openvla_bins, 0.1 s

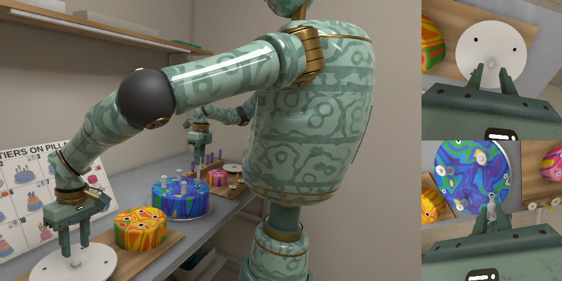R -46 81 1035, -6 98 21, 51 -15 85, 19. L -322 252 620, -6 98 21, -51 15 -85, 36. Base. Camera 1292, 6 -98 -21

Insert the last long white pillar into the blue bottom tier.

128 133 129 128 128 128 0 128 128 128 128 128 128 83 128 128 128
